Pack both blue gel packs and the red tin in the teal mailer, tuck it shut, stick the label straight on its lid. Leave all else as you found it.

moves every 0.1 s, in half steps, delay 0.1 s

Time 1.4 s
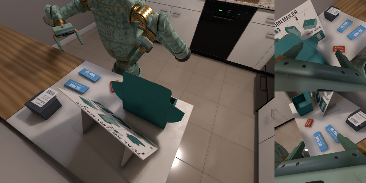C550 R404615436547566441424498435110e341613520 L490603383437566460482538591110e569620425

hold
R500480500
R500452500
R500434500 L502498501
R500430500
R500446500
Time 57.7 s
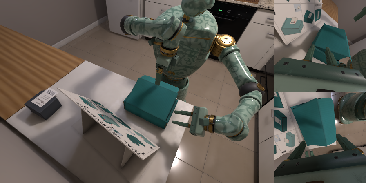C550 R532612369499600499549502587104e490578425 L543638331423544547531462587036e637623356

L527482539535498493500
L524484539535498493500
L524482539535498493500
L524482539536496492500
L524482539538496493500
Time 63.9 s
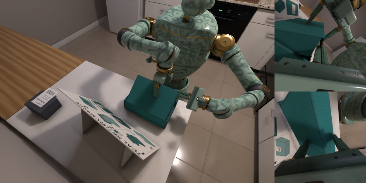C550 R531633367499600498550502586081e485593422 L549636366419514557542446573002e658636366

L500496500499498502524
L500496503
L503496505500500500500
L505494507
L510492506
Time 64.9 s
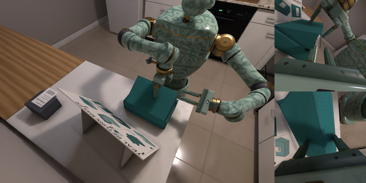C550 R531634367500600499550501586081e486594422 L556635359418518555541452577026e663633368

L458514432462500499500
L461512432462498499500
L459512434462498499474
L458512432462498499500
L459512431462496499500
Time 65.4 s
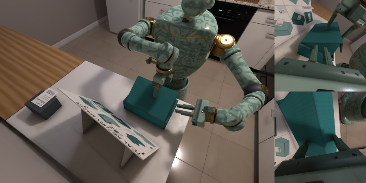C550 R530634366500600499550501586081e486594422 L546638340419537545541481589003e649630360

L458512432460496497500
L456512438460496497500
L446516456462498499500
L434520478460498500500
L424526509462496499500
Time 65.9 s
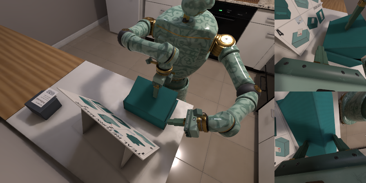C550 R531634366500600499550501586081e486594422 L533642326419551529540512591000e635626356

R498502499499500502493 L424528533466496500500
R497502497493500505500 L455526543479498500500
R497502495489500507490 L489518538490500499500
R498502493488500508500 L506510524
R497504492489500507500
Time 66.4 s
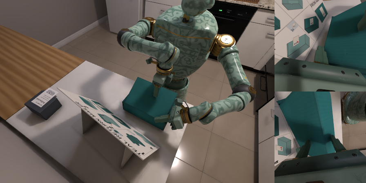C550 R530634366497600495550506586068e485594422 L522648332418556516538531587000e630628356

R495502493492500503500 L499510510
R497502495
hold
hold
hold
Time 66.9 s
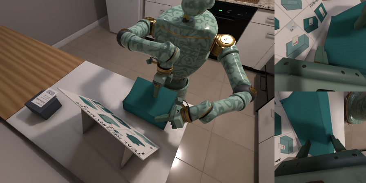C550 R530634365495599491550510586068e484594423 L522648332418555516538531587000e631629356

R498500499499500502490
hold
hold
hold
R498500496497500500492
hold
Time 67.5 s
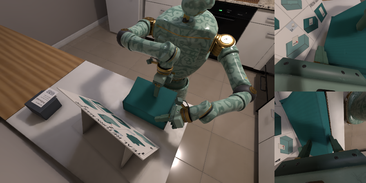C550 R530635365495599491550510586059e484594423 L522648332418555516538531587000e631629356

hold
hold
R502506501493500505500
R505512507488500508500
R506518508489500507500
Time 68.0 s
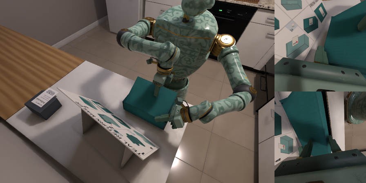C550 R530635365494599490550512586052e484595423 L522648332418555516538531587000e631629356

R506518508492500503500
R505520507493500505500
R505518507493500505500
R503516505495498503500
R503512505496498502524
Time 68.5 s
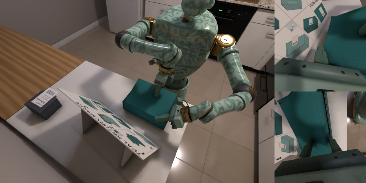C550 R531639367489597481549522584053e482597423 L522648332418555516538531587000e631629356

R510512513504500498500
R515514523511500493508 L499510507501500498500
R511518520505500497500
R507526511496500502500
R502528504495500503500
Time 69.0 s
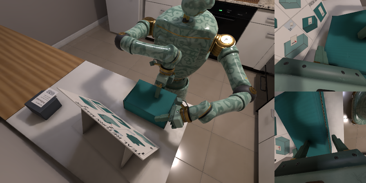C550 R533643371490598482549520585076e481600423 L522649333419556516538530587000e632629356

R502528504496500502500
R500526503500500500500
R499524502504500498500
R500516500
hold
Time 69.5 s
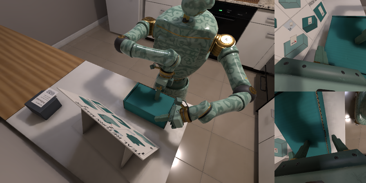C550 R533649371488597479549524584075e480604424 L522649333419556516538530587000e632629356

hold
R499486502 L507486501501500496500
R497460503501500498500 L517470499499500492500
R496440505497500500500 L524456497498500490500
R491438508496500502463 L524456502498502487500
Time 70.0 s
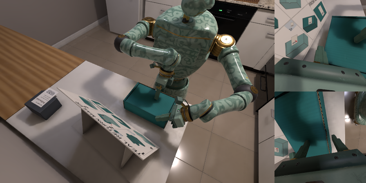C550 R533646371488597480549523584075e480602424 L524646333420558516539529587000e632627356

R457452508495500503500 L522458514498502477500
R420468510493500505500 L523460528499500467500
R399484516490500505500 L523458541498500462500
R395496515489500507500 L523458546498502462500
R393502514489498507500 L525458548498502462500
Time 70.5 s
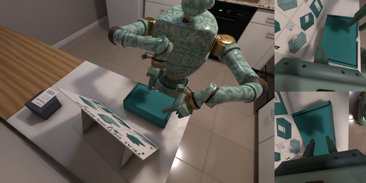C550 R518635373486595473548530582038e470595432 L530635338436575515545521587000e632612354

R395504515492498506500 L525460548500502460500
R393502517492500506500 L525458551500502460500
R395502515492500506500 L524460549500500463500
R395502515489500507500 L515474531500500476500
R395502515489500507500
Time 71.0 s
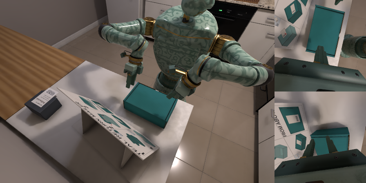C550 R490636376481592465546540579038e454599450 L537625350465592515550505586000e625594355

R395502512492498506500
R395502512492498506500 L502500501
R395502515489500507500
R393502517489500507500
R395500515489500507500
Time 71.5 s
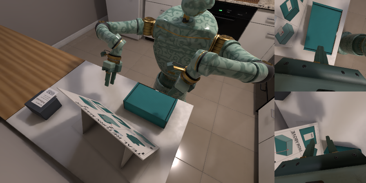C550 R461637379477587456542550576038e445604469 L538623351469594515550503586000e624592355

R395502515489500507500
R395502515489500507500
R395502515491500508500
R395500515491498508500
R395500515489498507500
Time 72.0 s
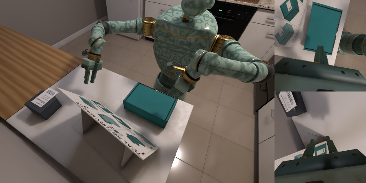C550 R433638382473581448539559571038e442609482 L538623351469594515550503586000e624592355

R395500515489500507500
R395502515489500507500
R395500515489500507500
R395502512489500507500
R399512501492500506500
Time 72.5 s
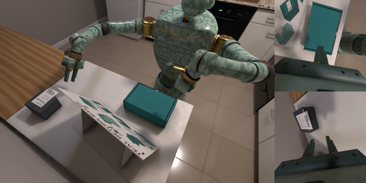C550 R404638385469574440535567565038e442612486 L538623351469594515550503586000e624592355

R410522491492500506500
R447516491
R483506496
hold
hold
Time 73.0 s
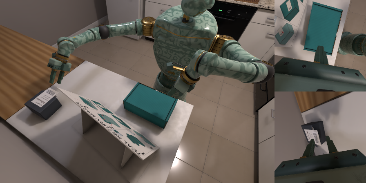C550 R385642384467570436533572562038e443614480 L538623351469594515550503586000e624592355

hold
hold
hold
R504496498
hold
hold
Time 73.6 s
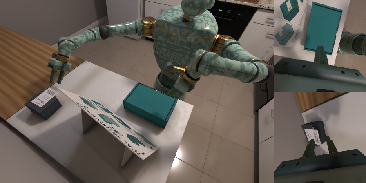C550 R386642384467570436533572562038e443614480 L538623351469594515550503586000e624592355

hold
R487506478
R474512454
R472514447
R476514458500502503500
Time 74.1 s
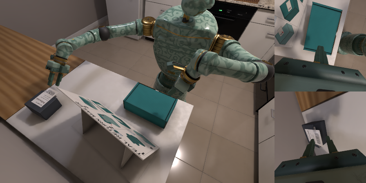C550 R383643379468570436533572562038e444614472 L538623351469594515550503586000e624592355

R485506477
hold
R500494506
R505492510
hold
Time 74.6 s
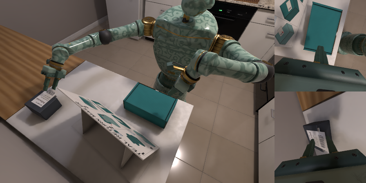C550 R381645373467570436533572561038e447614462 L538623351469594515550503586000e624592355

hold
hold
R502498501500500500462
hold
hold
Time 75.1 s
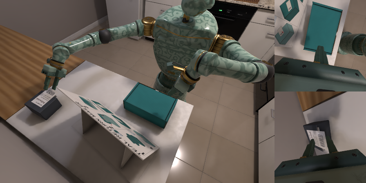C550 R381644374467570437533572562034e447614464 L538623351469594515550503586000e624592355

R500500500
hold
hold
R503468508503500497500
R507424514
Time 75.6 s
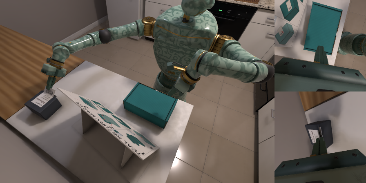C550 R381643374466568435532573560001e447614464 L538623351469594515550503586000e624592355

R520392514
R537394506
R559412495
R577426493501500498500e494464532
R589432492
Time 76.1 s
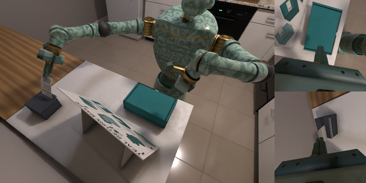C550 R388620375466569436532572561000e445604468 L538623351469594515550503586000e624592355

R594432491
R593434490501500498500
R593436490
R596438490
R598442490500500497500
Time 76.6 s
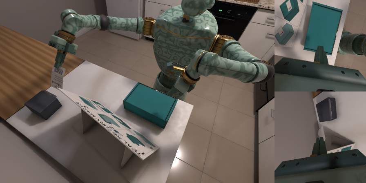C550 R412602374466570437533572561000e445595473 L538624351469594515550503586000e624592355

R604458489
R610478489
R611502487500500500500
R610522489
R610534489501500498500
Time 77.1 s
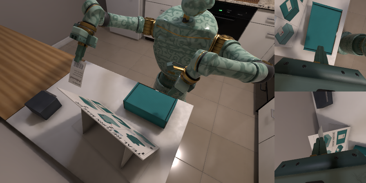C550 R439594372466570437534572561000e447589470 L538623351469594515550503586000e624592355

R610538489
R608538490501500498500e513494466
R607538492e517490462
R607536492
R608540490501500498500
